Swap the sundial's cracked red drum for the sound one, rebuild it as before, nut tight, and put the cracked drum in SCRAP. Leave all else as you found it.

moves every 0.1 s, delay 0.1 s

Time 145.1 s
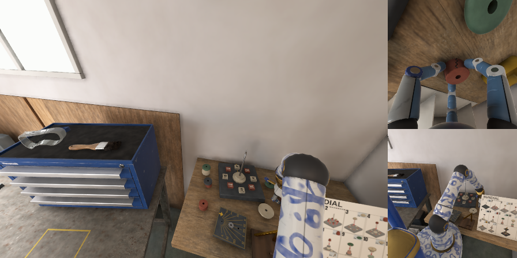C533 R624689360531595503594469512047t500476646i531518646m469517646e570572310

R500500500499500502500t500480500i510506500m490507500
R500500500499500502500t500472500i512507500m488508500
R500500500500500503500t500473500i508505500m492505500
R499501500500500503500t500476500i503502500m498502500
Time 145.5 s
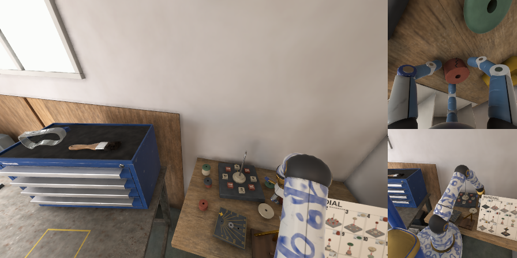C533 R624688360529596503595471512071t500462644i540523646m460523646e573572309

Rt500480500i498499500m502499500
R499503500499500502500t500484501m502499500
R499503500499500502500
Rt500491502
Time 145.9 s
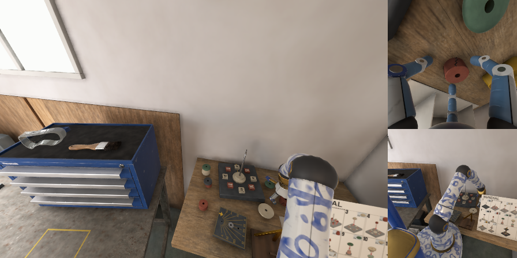C533 R624688360525597502596475512081t500448644i540523646m460523646e575572308

R499503499500500501500t500493502
R499503499500500501500t500495502
Rt500496502
Rt500497501
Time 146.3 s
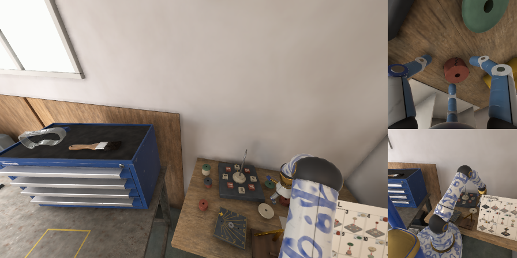C533 R624688360522597503597478512081t500447646i540523646m460523646e576572308

R499504500t500499501
Rt500499501
Rt500500501
Rt500501501
R500502500
R500498500t500502500
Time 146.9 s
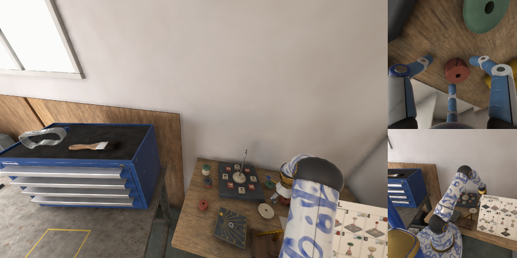C533 R624688360522598502597478512079t500450648i540523646m460523646e576572308

R498491500t500502500
R496482499t500503499
R487473498500497499500t500503499
R474469497500490500500
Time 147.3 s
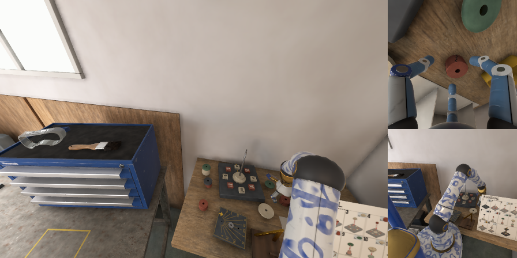C533 R621681359523597503596477513077t500453647i540523646m460523646e573567305

R461470496500484500500
R452476494499480500500
R446484493499476500500
R444489493500472501500
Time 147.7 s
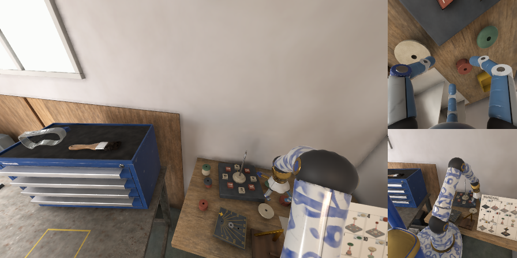C533 R602671357522597509588476540076t500454647i540523646m460523646e563555295

R442491493500470501500
R442494493499469501500
R442497494499468501500
R443499494499467501500
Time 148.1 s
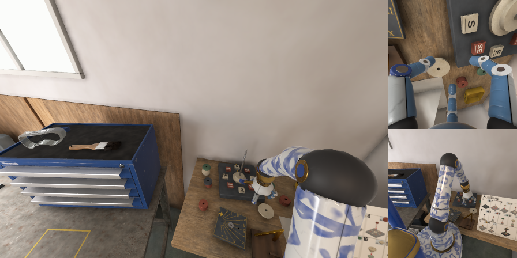C533 R577668354516597518561476575076t500454647i540523646m460523646e556548287

R443500494499466501500e496494489
R442502494499466501500
R443504495500468501500
R443507495500469501500
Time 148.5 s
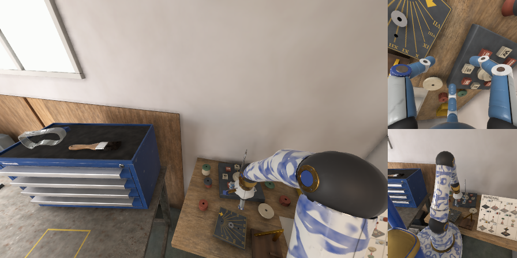C533 R549668352504597523513476596076t500454647i540523646m460523646e553546283

R442509496499470501500
R443511496499472501500
R445513496500476501500
R449515496500480501500
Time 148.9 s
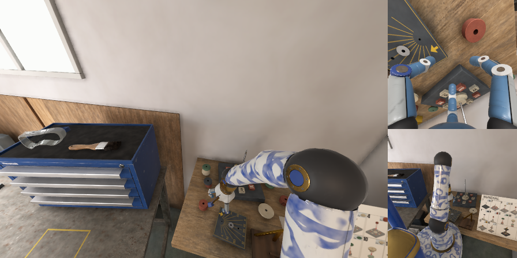C533 R528673350496597523479477595076t500454647i540523646m460523646e549548288

R458514497500485501500
R472510499500490501500
R485506500500495501500
R494502500
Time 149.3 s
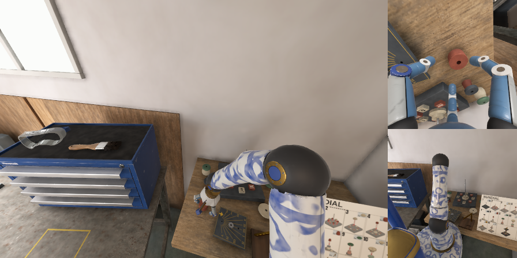C533 R514677349492597522464477590076t500454647i540523646m460523646e544551293

hold
hold
R501500500
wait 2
R499506502
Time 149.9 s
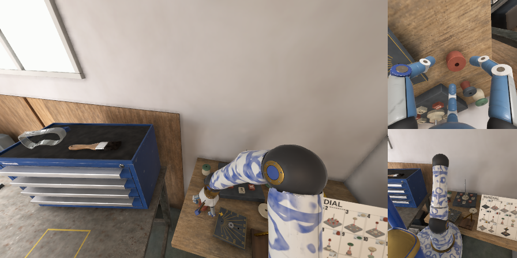C533 R514677349491597522464477590076t500454647i540523646m460523646e544551293

R498512504
R497517505499499500500
R498520505
R498518504
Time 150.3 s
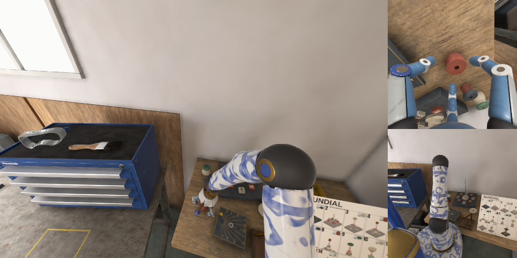C533 R513683351491597521463478590076t500454647i540523646m460523646e542555299

R499514503t500503500i498499500m502499500
R500507502501500500500t500505500i496498500m504497500
R500503500502500500500
R500501500t500505500i496498500m504498500
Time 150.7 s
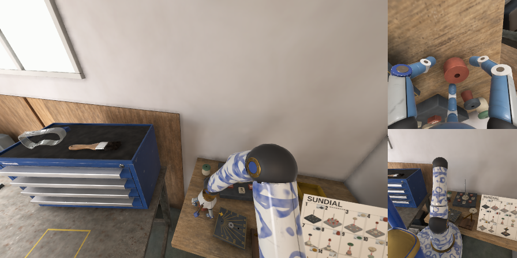C533 R513688352491597521463477590071t500457646i538522646m462522646e539557302

R499501501502500501500t500505500i496498500m504498500
R500501501502500501500t500505500i496498500m504498500
R500501500502500501500t500504500i496498500m504498500
R500501500502500501500t500504500i496498500m504498500
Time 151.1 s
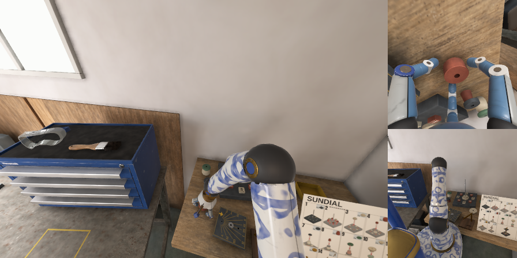C533 R513688352490597523463475590061t500462646i534520646m466519646e538557301

R500501500502500501500t500504500i496498500m504498500
R500501501503500501500t500504500i496498500m504498500
R500501501503500501500t500504500i496498500m504498500
R500501500503500501500t500503501i501500500m504498500
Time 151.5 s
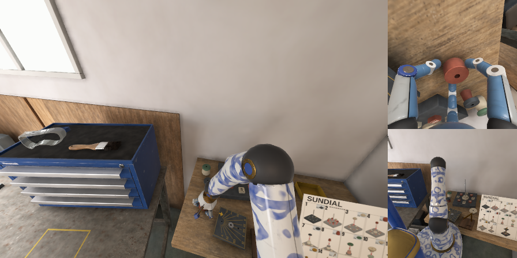C533 R513688352489596526464472589052t500467646i530518647m470517647e536556301

R500501500503500501500t500503501m499500500
R500501501503500501500t500503501m499500500
R500501501503500501500t500504501
R500501500503500501500t500504501
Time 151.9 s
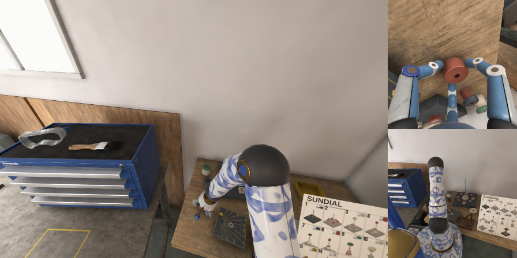C533 R513688352488595529464468588050t500473646i532518647m470517647e533556299

R500501500503500501500t500501501
R500502501503500502500t500506497i489494497m512494496
R500502501503500502500t500513494i478488492m522487491
Rt500520490i471484486m529483485
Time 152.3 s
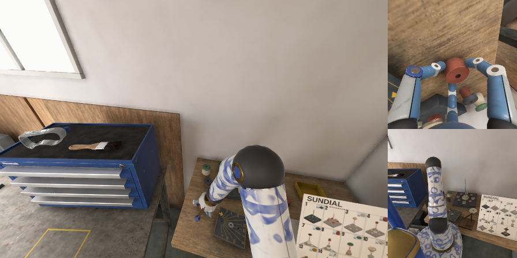C533 R513689352486593533465464587045t500477646i530517646m471516646e530556299

Rt500518491i472485487m528484486
hold
hold
R500495500
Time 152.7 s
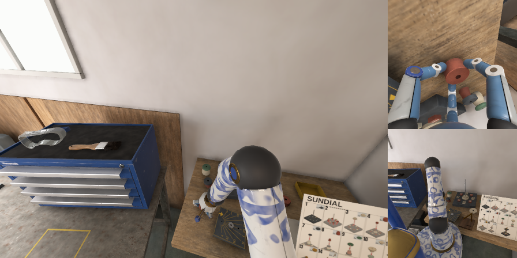C533 R513689352486593534465463586042t500478645i529516646m472516646e530556299

R501488500
R506474503501502500500
R513460508501504500500
R520450513500506500500
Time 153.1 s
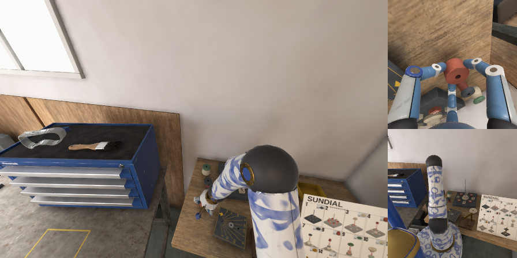C533 R515678353487593535467463587042t500478645i529516646m472515646e539550292

R525446517500507500500
R527446518500508500500
R527447518500508500500e522490473
R529447520500509501500
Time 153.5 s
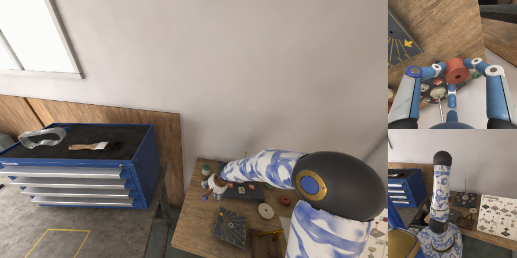C533 R528653362492593536479463590042t500478645i529516646m472515646e553545280

R532449521500510501500
R532451522500510500500
R532452522500510500500
R535454523500510500500
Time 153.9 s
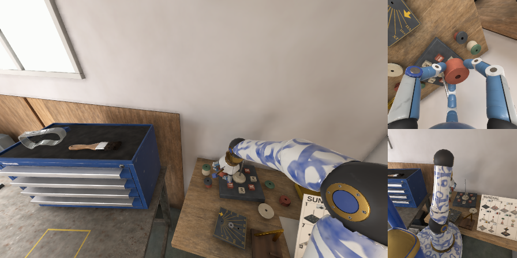C533 R540634370496593537491463592042t500478645i529516646m472515646e555543274

R537455525501510500500
R539459527501510499500
R541463528500509499500
R544472529500508500500
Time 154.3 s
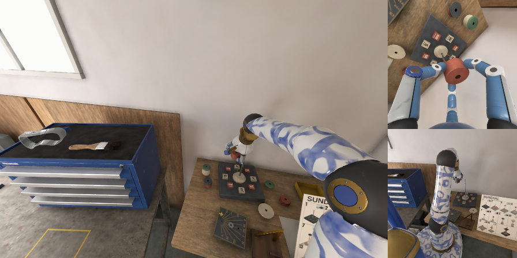C533 R557616381501593537503463593042t500478645i529516646m472515646e559545278

R544480530501507500500
R535492524
R523500515501502499500t500516492m529485486
R511501508
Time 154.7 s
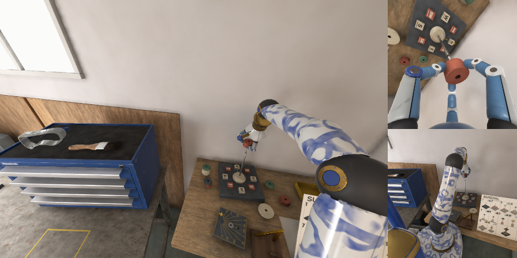C533 R572612391503593537510463592042t500478645i529516646m472515646e566551287

R503500502
R500500500
hold
hold
R495508499500501498500
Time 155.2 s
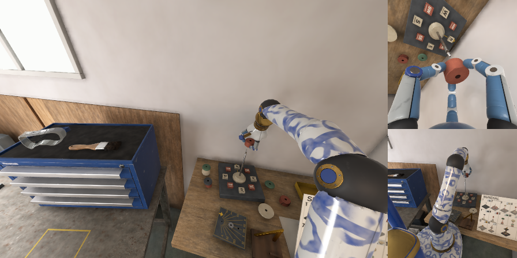C533 R573612392504593537510463592042t500478645i529515646m472515646e566551287

R490515498499501497500
R492517499499501498500
R497516499
R500516499
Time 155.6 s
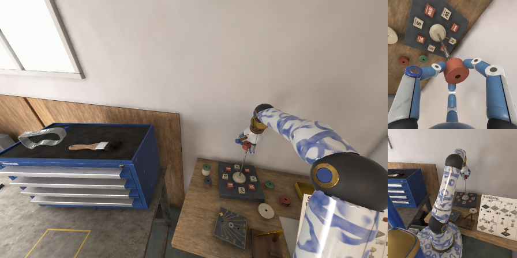C533 R570618392507593536510463592042t500478645i529515646m472515646e565551288

R500516500
R500516500
R500518500
R500527500e506505505
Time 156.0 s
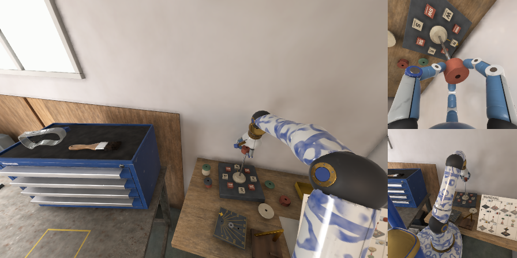C533 R570625392507593536510463592042t500478645i529515646m472515646e565552289

R499538501e507508508
R499548501e506510512
R499556501
R499559501
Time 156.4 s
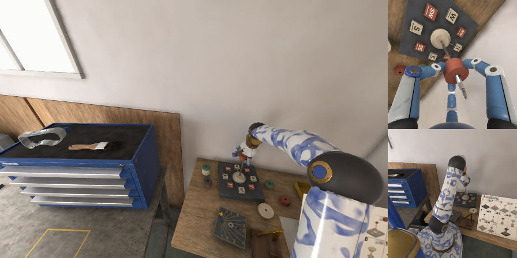C533 R570643392507593536510463592042t500477645i528515646m471514646e568556294

R498559501
R498551502
R499543502
R499529502
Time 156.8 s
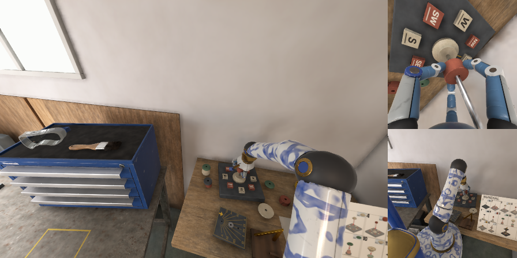C532 R570666392507593537510462592042t500477645i527516646m470513646e568563303

R499517502t500513495i481489492m524490491
R499508502t500505499i493496498m509497498
R499504501t500499500i501500500m499500500
Rt500499500i501501500m499501500
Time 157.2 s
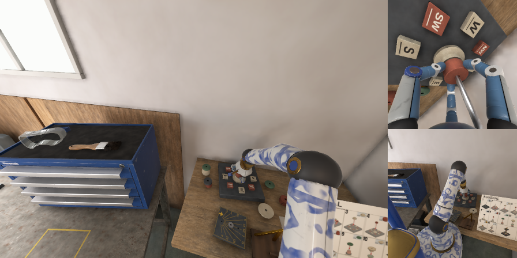C533 R570672392508592537510462592044t500476645i528516646m469514647e568564304

Rt500498500i502501500
Rt500498500i502501500m500501500
Rt500492500i505503500m497503499
Rt500483501i510506501m492508500
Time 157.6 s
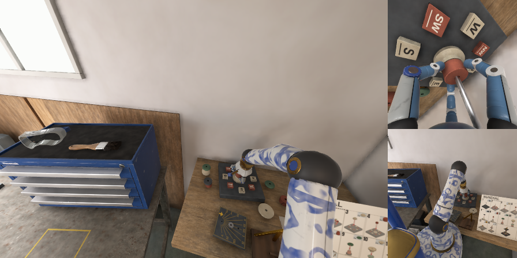C533 R570673392507593537510462592049t500474645i530517646m467515647e568564304

Rt500482501i511506501m489511500
Ri507504500m493507500
Rm499502500
Rt500498500
